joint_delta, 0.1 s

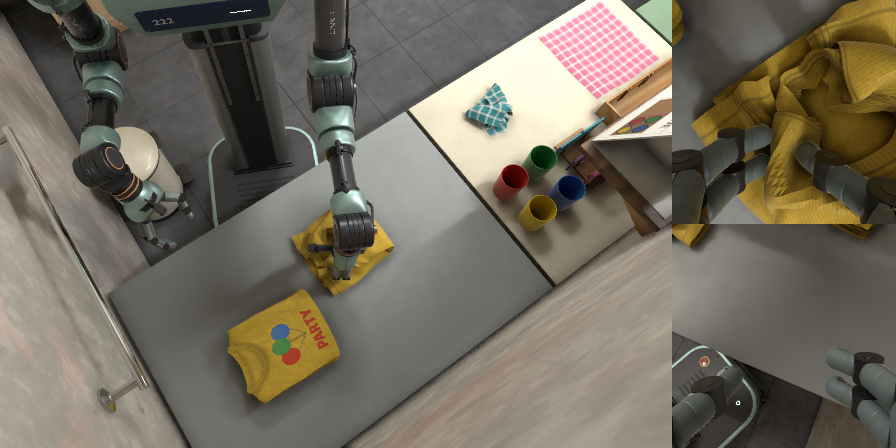R joints -19 5 124 25 -85 45, 382 -169 121, 31 36 -88, 77 -64 0, 59, tips 0 -39 145, 12 38 147, -12 38 147. L joints 16 -4 76 2 -93 -9, 499 184 37, -2 -10 -99, -98 19 0, 16, tips 0 17 145, 12 -16 147, -12 -16 147. Torso joints 818. Base. Camera 801 113 1197, -32 6 -94, 17 99 1

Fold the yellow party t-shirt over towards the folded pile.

R500500500500500500501t500500500i500500500m500500500 L507499492499501501490t500495500i500506500m500506500 B500500500
